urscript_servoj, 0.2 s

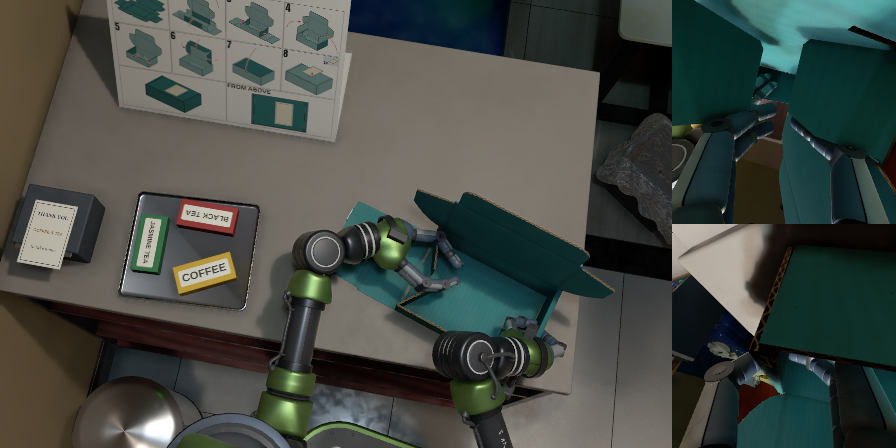R joints -40 -4 115 -68 -115 -65, 453 -122 38, 51 -25 -82, 9 97 -24, 5, tips 0 -9 141, 12 15 145, -12 10 143. L joints 7 -3 102 68 -63 -165, 498 50 75, -5 -97 -23, 99 -2 -12, 16, tips 0 16 145, 12 -16 146, -12 -18 146. Torso joints 570. Base. Camera 134 137 1365, 28 9 -96, 33 -94 0
servoj([-0.6983, -0.0648, 2.0034, -1.1794, -2.0042, -1.1414]) # right
rq_move(245) # right
set_thumb([0.000, -0.009, 0.141]) # right
set_index([0.012, 0.015, 0.145]) # right
set_middle([-0.012, 0.010, 0.143]) # right
servoj([0.1308, -0.0517, 1.7862, 1.1918, -1.1042, -2.8767]) # left
rq_move(223) # left
set_thumb([0.000, 0.016, 0.145]) # left
set_index([0.012, -0.016, 0.146]) # left
set_middle([-0.012, -0.018, 0.146]) # left
set_torso([0.570])
set_base([0.000, 0.000, 0.0000])

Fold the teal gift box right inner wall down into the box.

servoj([-0.6707, -0.0706, 2.0014, -1.1190, -2.0045, -1.1013]) # right
rq_move(255) # right
set_thumb([0.000, -0.001, 0.138]) # right
set_index([0.012, 0.000, 0.139]) # right
set_middle([-0.012, -0.001, 0.139]) # right
servoj([0.1335, -0.0449, 1.7473, 1.2060, -1.1122, -2.8709]) # left
rq_move(215) # left
set_thumb([0.000, 0.019, 0.145]) # left
set_index([0.012, -0.017, 0.146]) # left
set_middle([-0.012, -0.018, 0.147]) # left
set_torso([0.568])
set_base([0.000, 0.000, 0.0001])
